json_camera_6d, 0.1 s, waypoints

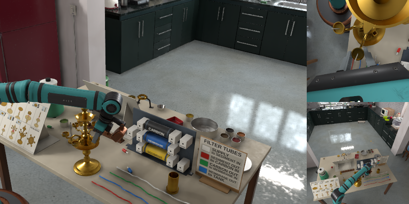R -276 175 1657, -42 76 50, 24 -43 87, 35. Base. Camera 1173, 5 -89 -46
{"arm": {"position": [-0.276, 0.175, 1.657], "rotation": [-0.877, -0.481, 0.005, 0.242, -0.433, 0.868], "gripper": 0.035}, "base": [0.000, 0.000, 0.000]}

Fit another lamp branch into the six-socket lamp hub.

{"arm": {"position": [-0.276, 0.189, 1.664], "rotation": [-0.878, -0.478, 0.010, 0.247, -0.436, 0.865], "gripper": 0.001}, "base": [0.000, 0.000, 0.000]}
